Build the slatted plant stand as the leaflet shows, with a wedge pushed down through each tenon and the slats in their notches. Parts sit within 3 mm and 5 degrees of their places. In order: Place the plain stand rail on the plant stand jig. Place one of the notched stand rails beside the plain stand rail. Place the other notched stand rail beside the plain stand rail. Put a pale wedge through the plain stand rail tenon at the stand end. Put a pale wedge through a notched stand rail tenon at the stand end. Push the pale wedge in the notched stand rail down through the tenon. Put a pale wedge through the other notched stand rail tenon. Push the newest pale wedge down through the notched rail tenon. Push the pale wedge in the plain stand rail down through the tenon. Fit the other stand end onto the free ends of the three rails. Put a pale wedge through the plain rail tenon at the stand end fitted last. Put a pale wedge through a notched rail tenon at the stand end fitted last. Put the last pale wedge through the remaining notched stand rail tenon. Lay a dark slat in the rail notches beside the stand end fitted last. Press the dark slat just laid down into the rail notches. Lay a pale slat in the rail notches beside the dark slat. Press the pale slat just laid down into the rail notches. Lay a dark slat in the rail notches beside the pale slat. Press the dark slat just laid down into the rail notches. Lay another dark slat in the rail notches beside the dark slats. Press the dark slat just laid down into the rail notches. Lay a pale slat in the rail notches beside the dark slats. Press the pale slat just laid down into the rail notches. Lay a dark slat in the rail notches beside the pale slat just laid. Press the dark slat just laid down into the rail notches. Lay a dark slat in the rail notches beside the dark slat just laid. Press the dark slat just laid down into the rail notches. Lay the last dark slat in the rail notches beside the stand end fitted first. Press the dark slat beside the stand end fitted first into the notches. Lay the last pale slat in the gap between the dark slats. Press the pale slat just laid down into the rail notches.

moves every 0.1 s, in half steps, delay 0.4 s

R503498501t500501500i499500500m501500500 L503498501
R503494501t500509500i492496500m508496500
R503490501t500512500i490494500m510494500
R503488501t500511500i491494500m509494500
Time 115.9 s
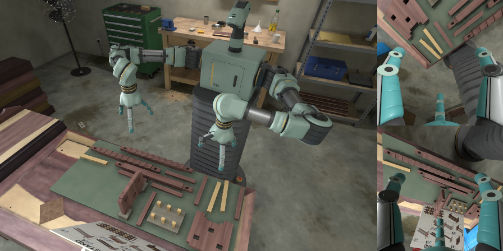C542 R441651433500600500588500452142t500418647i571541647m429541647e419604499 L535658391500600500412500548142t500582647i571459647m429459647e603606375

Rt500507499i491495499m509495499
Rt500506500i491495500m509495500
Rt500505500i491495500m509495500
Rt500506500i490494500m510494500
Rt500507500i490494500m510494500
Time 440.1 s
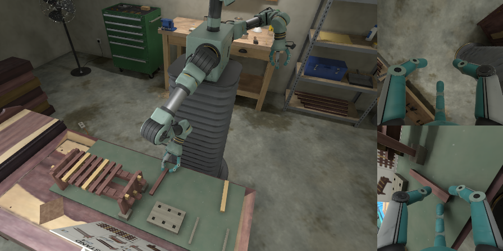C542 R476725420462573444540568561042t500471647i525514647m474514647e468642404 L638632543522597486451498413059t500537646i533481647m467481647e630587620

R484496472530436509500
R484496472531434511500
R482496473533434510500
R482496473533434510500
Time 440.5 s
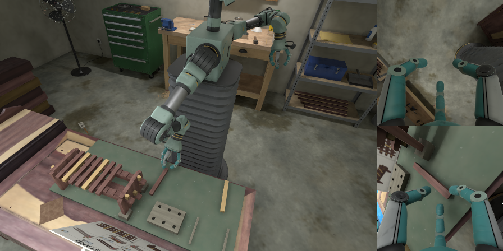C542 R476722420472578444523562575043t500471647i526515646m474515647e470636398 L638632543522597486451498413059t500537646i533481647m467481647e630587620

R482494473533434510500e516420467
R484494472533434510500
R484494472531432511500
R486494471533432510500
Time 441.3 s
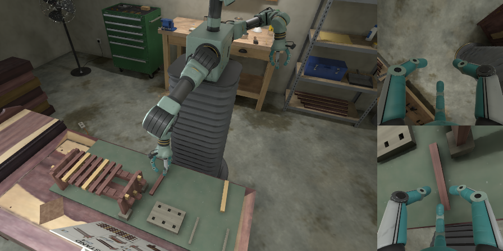C542 R471722411498593464453531583043t500471647i526515647m474515647e478612386 L638632543522597486451498413059t500537646i533481647m467481647e630587620

R486496473530438509500
R488496477527446508500
R488498483520458507500
R491498489516470506500
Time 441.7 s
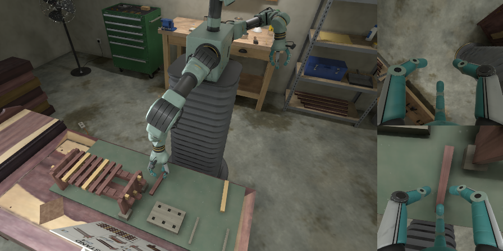C542 R469721406502598482423513562043t500471647i526515647m474515647e482603383 L638632543522597486451498413059t500537646i533481647m467481647e630587620

R495498493509480505500
R497496497505490502500
hold
hold
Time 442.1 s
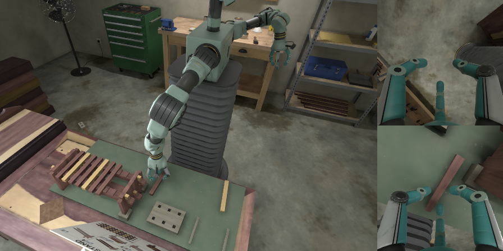C542 R467721402501600497407502537043t500471647i526515647m474515647e485599382 L638632543522597486451498413059t500537646i533481647m467481647e630587620

R498498501
hold
hold
R499508503501506506500
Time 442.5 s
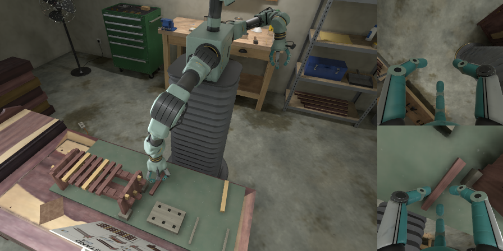C542 R467721402500600500405500531043t500471647i526515647m474515647e485598382 L638632543522597486451498413059t500537646i533481647m467481647e630587620

R496520502503512512500
R497532503504516515500
R496538502506514513500
R497536503504510509500
R497528503
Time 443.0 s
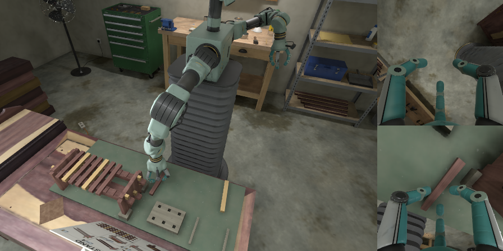C542 R467723402497600501406497534043t500471647i526515646m474515647e485599382 L638632543522597486451498413059t500537646i533481647m467481647e630587620

R497518503
hold
hold
Rt500503500i497499500m503498500
